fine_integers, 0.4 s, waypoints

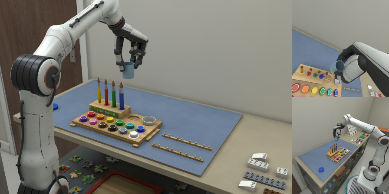R 624 3 256, 0 1 -100, 95 -32 0, 42, tips 21 33 177, 34 95 179, 9 95 177, -14 60 80, -31 60 73. Base. Camera -509 -580 677, 84 37 -41, 41 -91 1
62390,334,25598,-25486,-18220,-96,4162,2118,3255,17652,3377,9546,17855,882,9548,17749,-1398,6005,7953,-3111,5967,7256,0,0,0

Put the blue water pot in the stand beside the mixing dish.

60195,-3042,22786,-24456,-19611,-14,2715,2348,4863,17346,3219,8539,17625,917,9014,17553,-1415,6039,7909,-3058,5963,7259,5,-1,1
